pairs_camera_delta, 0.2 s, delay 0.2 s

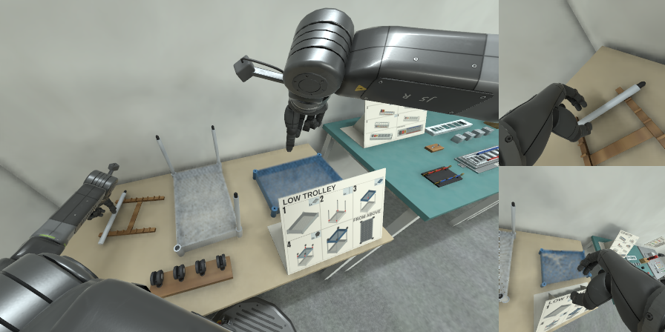R 102 -65 426, 0 71 71, 33 -67 67, 44, tips 15 17 124, 24 77 125, 6 76 125, -10 40 66, -21 39 60. L -580 187 728, 3 69 72, 100 -8 3, 32, tips 16 -23 124, 23 -70 125, 7 -71 125, -10 -40 66, -21 -39 60. Base. Head 19 45. Camera 725, 0 -70 -71

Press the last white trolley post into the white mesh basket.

R: position x=+0 y=+0 z=+0 rotation rx=-0.1 ry=-0.1 rz=+0.0 thumb thumb_x=+0 thumb_y=+0 thumb_z=+0 index index_x=+0 index_y=+0 index_z=+0 middle middle_x=+0 middle_y=+0 middle_z=+0 ring ring_x=+0 ring_y=+0 ring_z=+0 little little_x=+0 little_y=+0 little_z=+0 | L: position x=-7 y=+1 z=+1 rotation rx=-1.0 ry=-2.1 rz=+0.0 thumb thumb_x=+1 thumb_y=+0 thumb_z=+0 index index_x=+0 index_y=+0 index_z=+0 ring ring_x=+0 ring_y=+0 ring_z=+0 little little_x=+0 little_y=+0 little_z=+0 | base forward=+0 left=+0 turn_left=+0.0
